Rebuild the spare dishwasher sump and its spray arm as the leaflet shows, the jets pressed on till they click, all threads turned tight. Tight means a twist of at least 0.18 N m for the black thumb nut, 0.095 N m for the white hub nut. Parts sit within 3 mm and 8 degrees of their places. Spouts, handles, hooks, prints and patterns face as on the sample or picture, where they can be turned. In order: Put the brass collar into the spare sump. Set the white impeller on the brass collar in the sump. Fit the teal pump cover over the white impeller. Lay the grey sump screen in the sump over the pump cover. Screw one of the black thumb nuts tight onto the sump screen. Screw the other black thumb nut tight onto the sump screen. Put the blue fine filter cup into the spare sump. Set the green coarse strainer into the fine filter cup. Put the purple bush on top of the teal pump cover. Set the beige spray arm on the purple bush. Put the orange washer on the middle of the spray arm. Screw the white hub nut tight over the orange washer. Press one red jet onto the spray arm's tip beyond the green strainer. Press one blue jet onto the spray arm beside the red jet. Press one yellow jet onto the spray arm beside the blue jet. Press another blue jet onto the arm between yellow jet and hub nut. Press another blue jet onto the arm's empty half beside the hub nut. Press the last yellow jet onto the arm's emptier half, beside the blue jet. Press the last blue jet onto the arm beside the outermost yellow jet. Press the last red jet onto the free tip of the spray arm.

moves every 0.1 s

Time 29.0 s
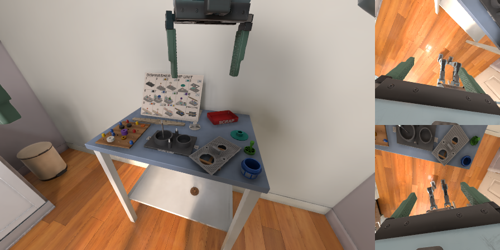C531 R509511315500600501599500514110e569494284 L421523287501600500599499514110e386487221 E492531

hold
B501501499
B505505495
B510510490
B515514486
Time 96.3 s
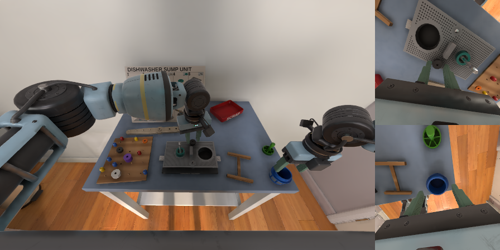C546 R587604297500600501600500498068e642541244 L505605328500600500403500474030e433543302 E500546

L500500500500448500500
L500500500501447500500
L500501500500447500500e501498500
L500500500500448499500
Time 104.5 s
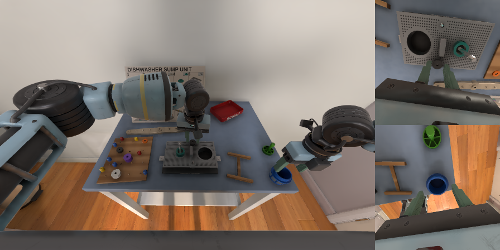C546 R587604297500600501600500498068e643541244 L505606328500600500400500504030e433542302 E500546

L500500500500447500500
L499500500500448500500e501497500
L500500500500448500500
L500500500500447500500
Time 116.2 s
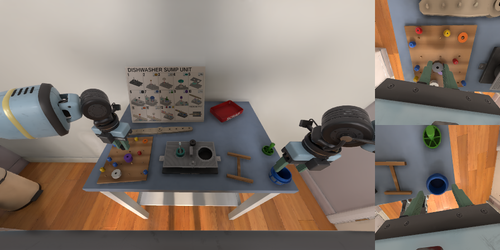C546 R587604297500600501600500498068e643541244 L434610323500600500599500483026e376539275 E500546

L542482490499482500500e520489519
L542482490500482500500e522490519
L542484489500482500500
L543483489500482500500
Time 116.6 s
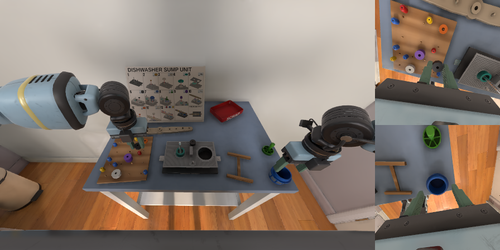C546 R587604297500600501600500498068e642541244 L455601318499600500599501513026e385535283 E500546

L543483490500482500500
L543483490500482500500e531487518
L543484490500481500500e533487517
L543484490500481500500e534486515
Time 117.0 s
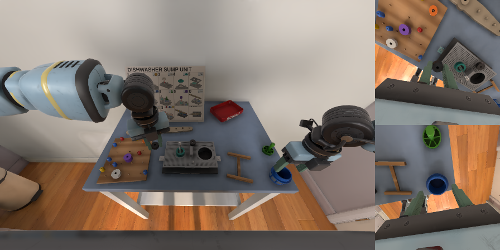C546 R587604297500600501600500498068e642541244 L474594313499600499592501540026e399529291 E500546

L542485490500482500500
L541491490500482500500
L540499491500482499500
L539509491500482499500
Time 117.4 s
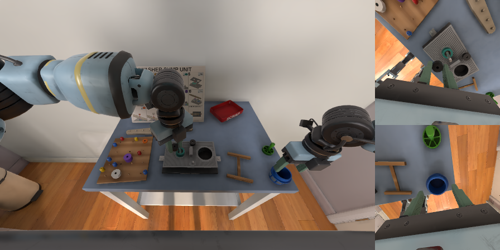C546 R587604297500600501600500498068e642541244 L490591310499600499580501560026e414526297 E500546

L536517492500482500500e535504509
L532525493500482500500e534508508
L527528494500484499500e527511506
L516526496500489499500
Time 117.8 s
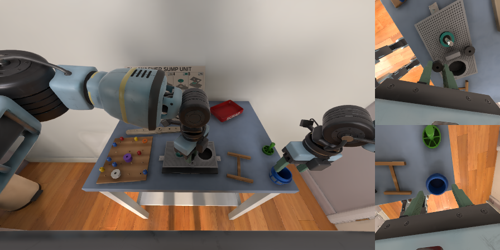C546 R587604297500600501600500498068e642541244 L505602306500600499560501580026e429529300 E500546

L507518499501494499500
L501512499
hold
hold
hold
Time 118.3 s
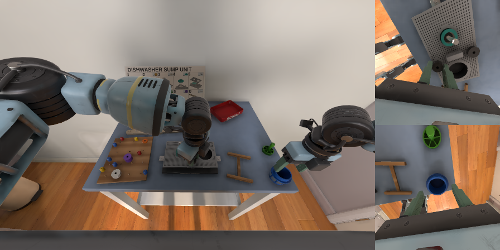C546 R587604297500600501600500498068e642541244 L506606306500600499557500582026e431532301 E500546

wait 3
L500501500500499500500
L501502499
L501504499
L500505500
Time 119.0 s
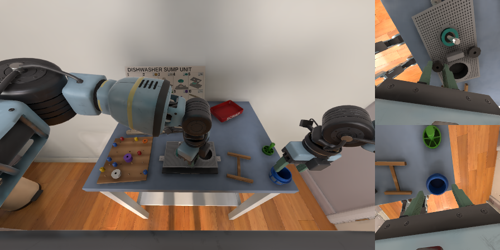C546 R587604297500600501600500498068e642541244 L506607306500600499556501583026e431533301 E500546

L500506500
L500509500
hold
hold
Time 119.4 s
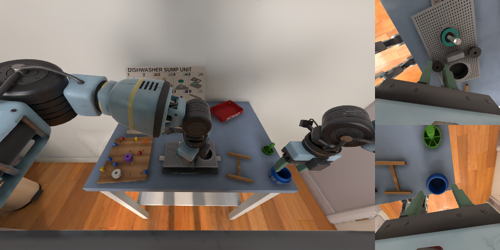C546 R587604297500600501600500498068e643541244 L506607306500600500556500583026e431533301 E500546

hold
hold
L500502500
L500496500
L500495500
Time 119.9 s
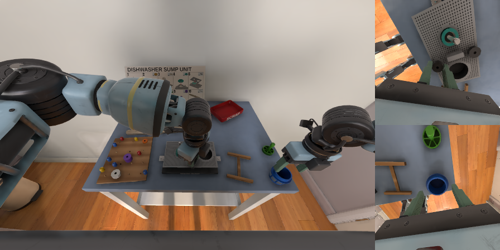C546 R587604297500600501600500498068e642541244 L506606306500600499556501583026e431533301 E500546

hold
hold
hold
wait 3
L500502500
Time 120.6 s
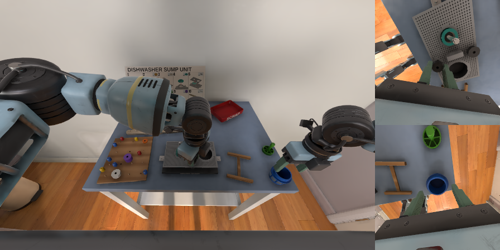C546 R587604297500600501600500498068e642541244 L506605306500600499556501583026e431532301 E500546

L500503501500500499500
L500504501
L500505500
L500506500
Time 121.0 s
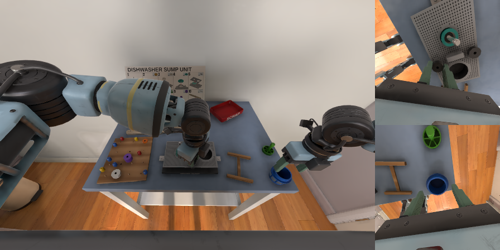C546 R587604297500600501600500498068e642541244 L506607306501600499556500583026e430533301 E500546

L500508500
hold
hold
hold
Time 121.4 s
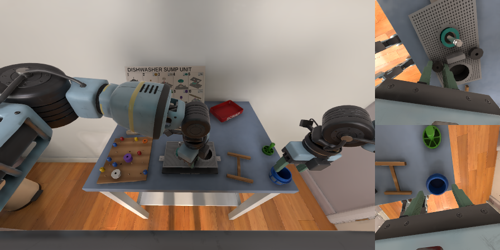C546 R587604297500600501600500498068e642541244 L506609306501600499556500583026e431535301 E500546

L500501499499522500500
L500501499499544500500e501501500
L500501499499552500500
L500501499499553501500
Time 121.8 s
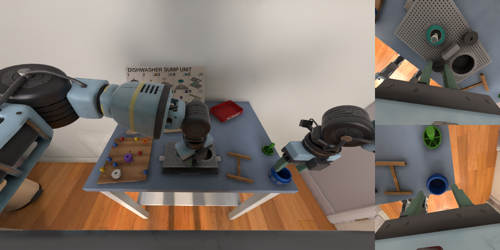C546 R587604297500600501600500498068e642541244 L506609306501600499590500544026e431535301 E500546

L500501499499554501500
L500500500499554500500e503503501
L500500500500553500500
L501500500500553501500
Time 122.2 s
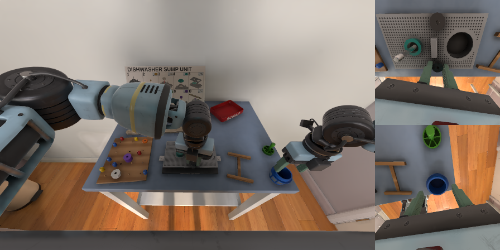C546 R587604297500600501600500498068e642541244 L506609306499600499594500467026e431536301 E500546

L501500500500554501500e503501500
L501500499500554500500
L501500499500553500500e501500500
L501500499500553500500
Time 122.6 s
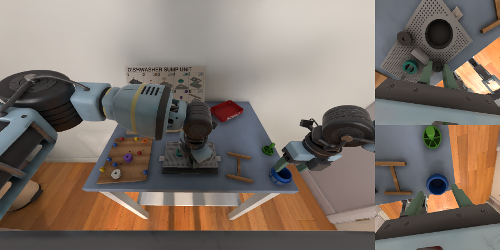C546 R587604297500600501600500498068e643541244 L505609306498600500542500409026e431537301 E500546

L502500499500554500500
L502500499500554500500e501501500
L502500499500554500500
L502500498500554500500
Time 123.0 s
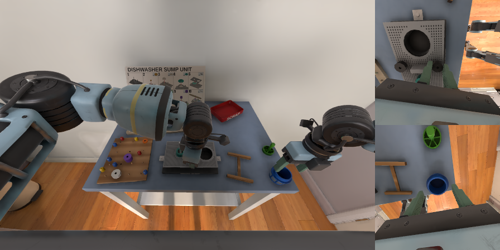C546 R587604297500600501600500498068e643541244 L506609306498600501464500407026e431538301 E500546

L502500498499554500500e500500500
L502500498499553500500
L501500498500553500500
L501500498499554500500e499501500
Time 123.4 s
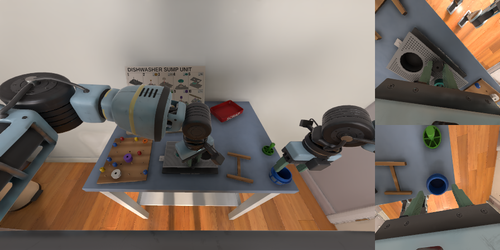C546 R587604297500600501600500498068e643541244 L506609306500600502408500460026e430539301 E500546

L501500497499554500500
L501500497499553500500
L501500497499553501500e500501500
L500500497500550501500
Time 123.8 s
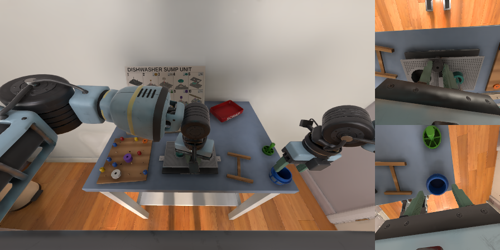C546 R587604297500600501600500498068e643541244 L506609306501600502407500538026e430539301 E500546

L500500497500532501500
hold
L500500498499502500500
hold
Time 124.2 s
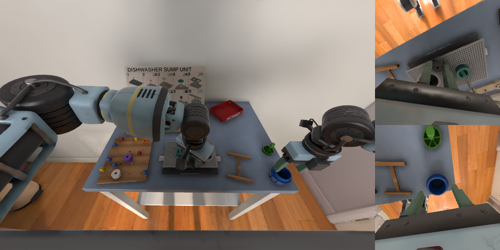C546 R587604297500600501600500498068e642541244 L506609306501600502422500562026e429540301 E500546

hold
L500500498499499500510
L500500498499499500505
hold
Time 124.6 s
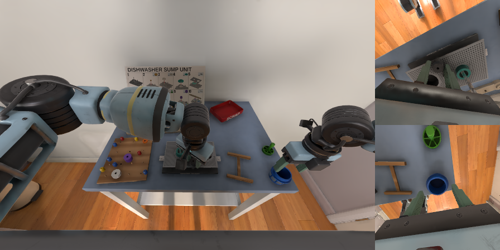C546 R587604297500600501600500498068e642541244 L506609306501600501422500562031e429540301 E500546

hold
L500498500
L500492500
L500486500500497500500
